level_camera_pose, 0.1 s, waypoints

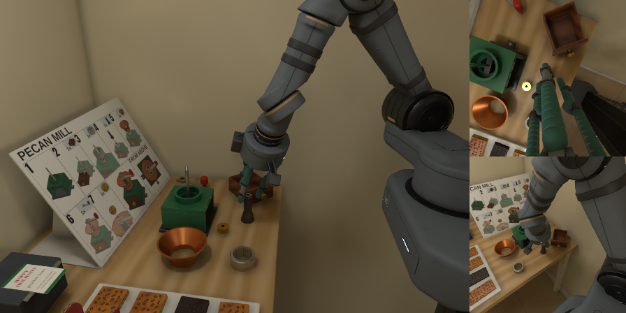R 34 454 769, -19 91 38, 58 -21 79, 44. Camera 544, 0 42 91, 100 0 0
R509613442481591538558479579044

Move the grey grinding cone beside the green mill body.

R507620445481591538558479579044
